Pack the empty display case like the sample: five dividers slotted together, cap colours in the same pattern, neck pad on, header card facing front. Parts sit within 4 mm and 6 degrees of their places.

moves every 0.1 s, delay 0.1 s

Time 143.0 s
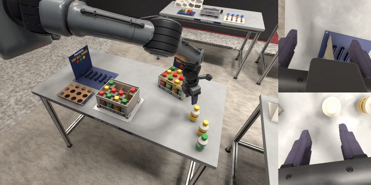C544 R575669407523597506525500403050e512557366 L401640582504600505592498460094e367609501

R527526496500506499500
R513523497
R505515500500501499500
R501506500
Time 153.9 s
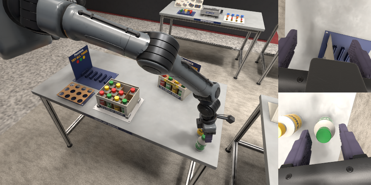C544 R578679357524597497488500401050e507560348 L401640582504600505592498460094e367608501

R499506502500500500460
R500511503500500500460
R499509503500500500460
hold
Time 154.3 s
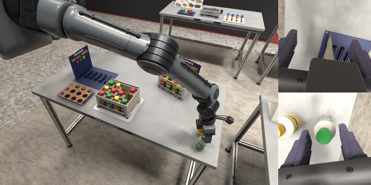C544 R578682358524597497488500401043e507562350 L401640582504600505592498460094e367609501

R500500500500500500464
hold
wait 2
R501498500
R501495501
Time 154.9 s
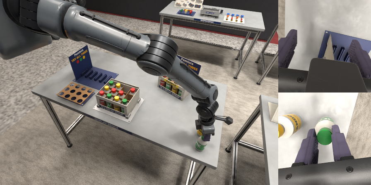C544 R578682358524597497488500401027e507562350 L401640582504600505592498460094e367609501

R500487503
R499478507e502482491
R499465512e502476487
R497456518500499500500e499474482
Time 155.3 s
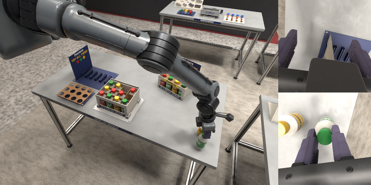C544 R578675360524597497488500401027e507555346 L401640582504600505592498460094e367609501

R491455522500497500500e497476480
R486457525500495501500
R479461529500493501500
R474467532500491500500
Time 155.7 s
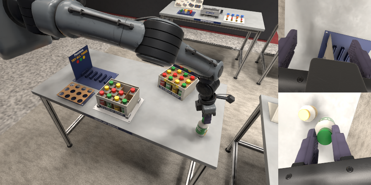C544 R574655371524597498493500400027e505546337 L401640582504600505592498460094e367609501

R468475533500489500500
R463482534501488501500
R461489534501487501500
R459494533500486500500
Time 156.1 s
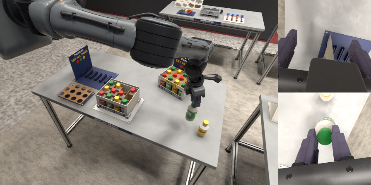C544 R560645386524597503510500401027e502544332 L401640582504600505592498460094e367609501

R457498533500485500500
R457500533500485501500
R457500533500486501500
R457499533500486500500e507498513
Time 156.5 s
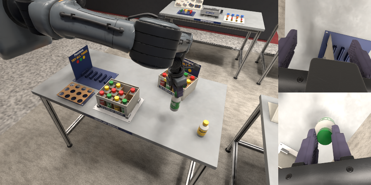C544 R542644401523597508532500405027e503544334 L401640582504600505592498460094e367609501

R457500532500485500500e508497516
R457499532500485501500e509498520
R457500532500486501500e510500523
R457499532500486500500e509501528
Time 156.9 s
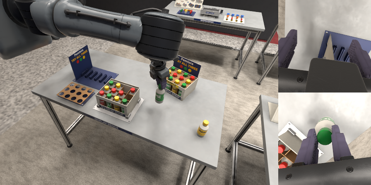C544 R523644416520597512553500415027e507543343 L401640582504600505592498460094e367609501

R457499532500485500500e510499531
R457500532501485501500e508499534
R457501532501486501500 Le500501500
R457500531500486500500e506502542
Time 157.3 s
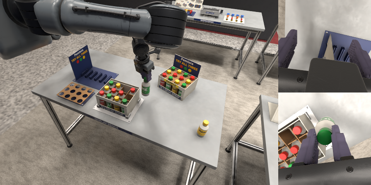C544 R505645431517597517570500429027e512543358 L401641582504600505592498460094e368609501

R457501533500485500500
R457506531500485500500
R461508528500487500500
R468511524500490500500
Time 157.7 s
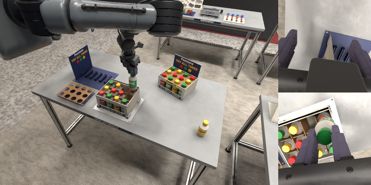C544 R486646446513597520584500446027e514546379 L401640582504600505592498460094e367609501

R479512516500493501500
R489512508500496501500
R497508502
hold
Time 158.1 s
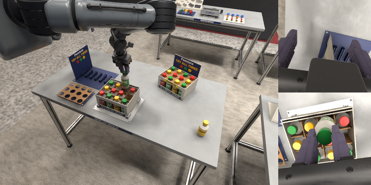C544 R478651452511597521589500454027e513550386 L401640582504600505592498460094e367609501

hold
hold
R500500500500500499500
R500502500
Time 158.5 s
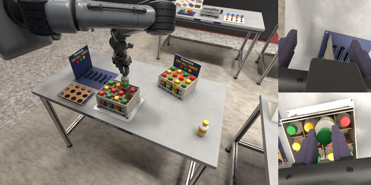C544 R478652452511597521589500454027e513550386 L401640582504600505592498460094e367609501

R499506500
R500508500
R500510500
R500512499e499504502
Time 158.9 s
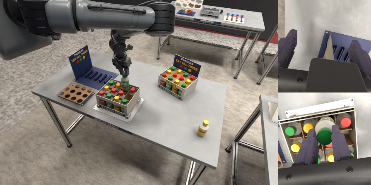C544 R478655452511597521589500454027e512552387 L401640582504600505592498460094e367609501

R500520500e498509503
R501529500e496515505
R500536499
R500538499
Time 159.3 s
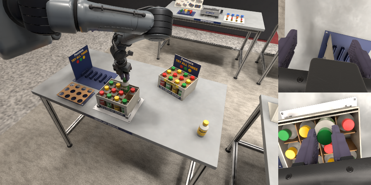C544 R478667452511597521589499454027e511558389 L401640582504600505592498460094e367609501

R500533500
R499524500
R500514500
R500507499
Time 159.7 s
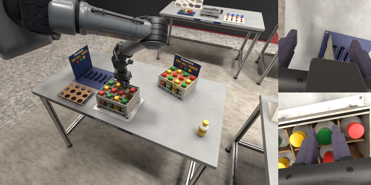C544 R478679452511597521589500454027e509565390 L401640582504600505592498460094e367609501

R500502500
hold
hold
R500500500500500500523
R500500500
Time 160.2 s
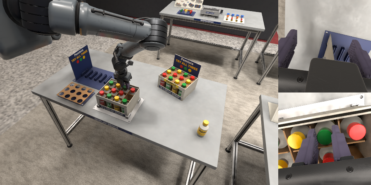C544 R478680452511597521589500454027e509565391 L401640582504600505592498460094e367609501

hold
hold
hold
hold
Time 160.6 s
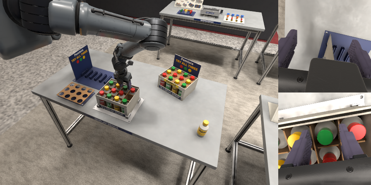C544 R478680452511597521589500454050e509565391 L401640582504600505592498460094e367609501

R502494499
R504483498500501500500
R513475492500504500500
R527472483500507500500e510477472
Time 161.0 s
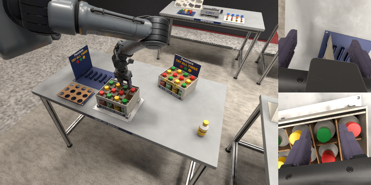C544 R481673450512597521587500452050e510561387 L401640582504600505592498460094e367609501

R538475477500510500500e510476463
R545482473500512500500e506482459
R547491471500513500500e503488457
R548496471500513500500e500491461
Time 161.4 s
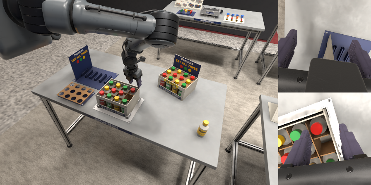C544 R499665438516597519578500437050e513553369 L401640582504600505592498460094e367609501

R548499471500513500500e498492466
R548500471500514500500
R548500470500513500500
R548500470500513500500
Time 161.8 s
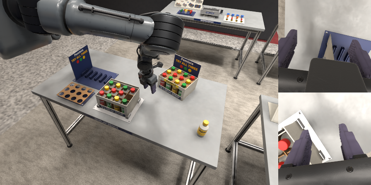C544 R520665424519597516563500423050e511550355 L401640582504600505592498460094e367608501

R548500471500513500500
R548500471500513500500
R548500471500513500500
R548500470500514500500e499497495
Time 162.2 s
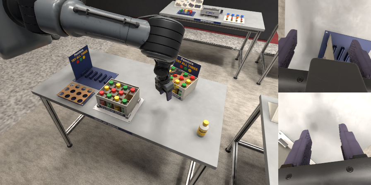C544 R540665410521597512547500412050e508550347 L401640582504600505592498460094e367608501

R548500470500514499500
R548499471500513499500
R548500470500513500500
R548502471500513500500
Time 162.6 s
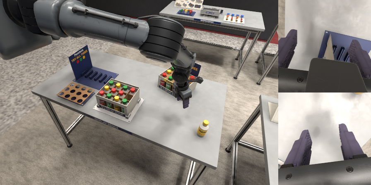C544 R561665396523597507527501404050e508550347 L401640582504600505592498460094e367609501

R547505471499513500500
R546509471499513500500
R542516474500512499500
R534524479500509499500
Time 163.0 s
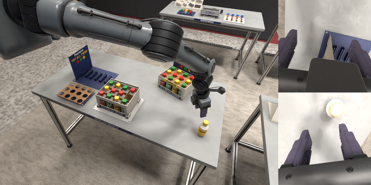C544 R581669383524597502508500400050e510556356 L401640582504600505592498460094e367609501

R522526486500506499500
R511522494500503499500
R504515498
hold
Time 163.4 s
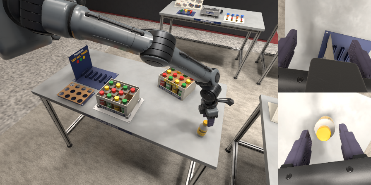C544 R587678379524597501502500400050e509566366 L401640582504600505592498460094e367609501

R500501500
hold
hold
R500506502500500500460
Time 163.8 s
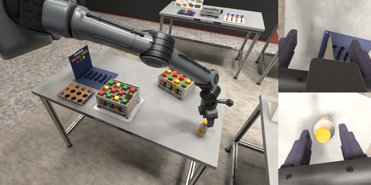C544 R587679379524597501502500400050e509566366 L401640582504600505592498460094e367609501

R500511503500500500460
R499509503500500500460
hold
R501500499
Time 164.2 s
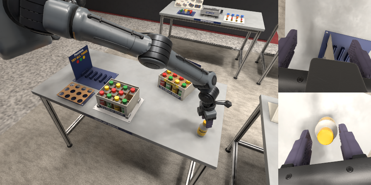C544 R587682380524597501502500400034e509570369 L401640582504600505592498460094e367609501

R500500499500500500466
hold
hold
R500499500
R500496500
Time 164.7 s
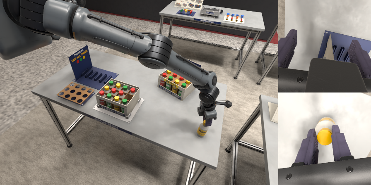C544 R587682379525597501502500400027e509570369 L401640582504600505592498460094e367609501

R499487501
R496477502
R491464504
R485456507500498501500e504460467
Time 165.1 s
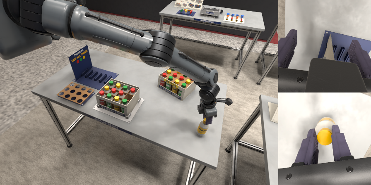C544 R585674380525597500502500400027e510560360 L401640582504600505592498460094e367609501

R479455511500495501500e500462467
R472458514500494501500
R465464516500492501500
R461471518500489500500
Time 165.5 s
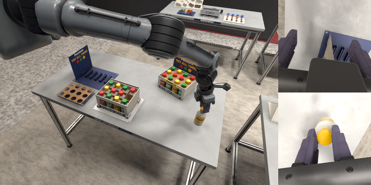C544 R575655386524597502510500400027e508546345 L401640582504600505592498460094e367609501

R457479521500487500500
R454486523500487501500
R453492524501486501500
R453497524501485501500
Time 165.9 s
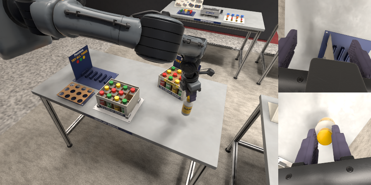C544 R556647396524597507529500404027e504544336 L401640582504600505592498460094e367609501

R452500523500485501500
R451500523500485500500
R451499523500485500500
R452500523500485501500e504499508
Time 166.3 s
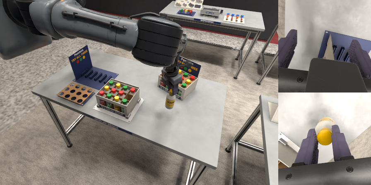C544 R536646407522597512550500413027e504545335 L401640582504600505592498460094e367609501

R452500524500485501500e507496513
R452499524500485500500e507499516
R452500523500485500500e507502519
R451501522500485501500e508502523
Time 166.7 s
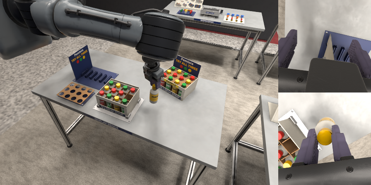C544 R515646418518597516568500427027e507544342 L401640582504600505592498460094e367609501

R451501523500485501500e509501529
R453502522500485500500
R456504521500486500500
R462507517500488501500
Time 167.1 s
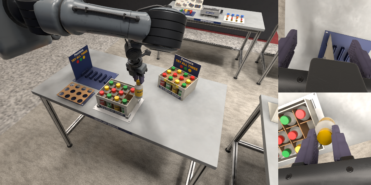C544 R494647429514597520583500445027e511546356 L401640582504600505592498460094e367608501

R474509512500492501500
R486509507500495500500
R494506503
hold
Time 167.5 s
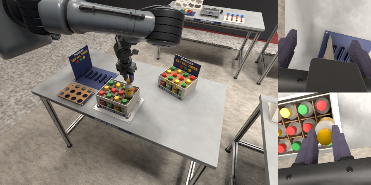C544 R484651434511597521589500454027e513549364 L401640582504600505592498460094e367608501

hold
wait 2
R500500500
R500502500501500500500
R500505500
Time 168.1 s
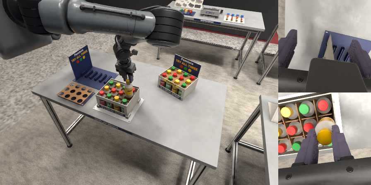C544 R484652434511597522589500454027e512549363 L401640582504600505592498460094e367608501

R500508500
R500510500
R500512500e500502506
R500520500e499507508
